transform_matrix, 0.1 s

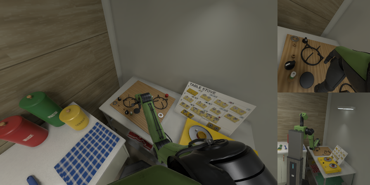R 555 -159 970, 1 0 -100, 100 -1 1, 48, tips 15 4 124, 15 90 126, 6 44 74, -10 40 66. Base. Head -18 48. Camera 125 -24 1614, 64 -21 -74, -31 -95 0
matrix: 0.011 1.000 0.009 0.555 1.000 -0.011 -0.003 -0.159 -0.003 0.009 -1.000 0.970; gripper: 0.048; thumb: 0.015 0.004 0.124; index: 0.015 0.090 0.126; middle: 0.006 0.044 0.074; ring: -0.010 0.040 0.066
base: 0.000 0.000 0.000
head: -0.315 0.838

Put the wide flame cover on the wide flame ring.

matrix: -0.027 1.000 0.011 0.553 1.000 0.027 0.003 -0.144 0.003 0.011 -1.000 0.948; middle: 0.006 0.043 0.074
